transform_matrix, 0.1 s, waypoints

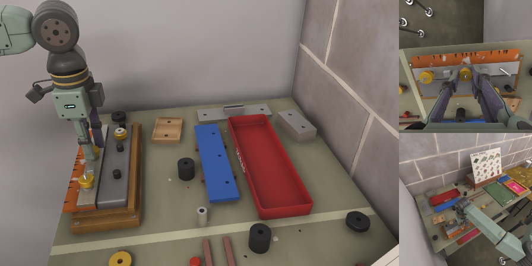R 741 8 81, 0 0 -100, 86 52 0, 26. Base. Camera 391 -442 484, 71 39 -59, 47 -88 -3
matrix: -0.518 0.856 0.003 0.741 0.856 0.518 0.003 0.008 0.001 0.004 -1.000 0.081; gripper: 0.026
base: 0.000 0.000 0.000

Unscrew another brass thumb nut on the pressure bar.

matrix: -0.043 0.999 0.003 0.740 0.999 0.043 0.002 0.007 0.001 0.003 -1.000 0.081; gripper: 0.031
base: 0.001 0.000 0.000
